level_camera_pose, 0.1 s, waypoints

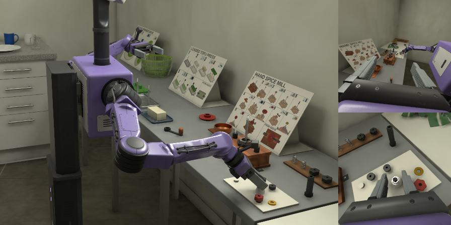R 346 736 1434, 74 67 4, 5 0 -100, 39. L -66 440 2166, 63 7 -77, -78 7 -63, 94. Base. Camera 784, 1 32 95, 100 -3 0
R586684609574567504505500400039 L484610792563507423422507437094 B500500500

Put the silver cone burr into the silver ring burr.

R587684609574567505506500400000
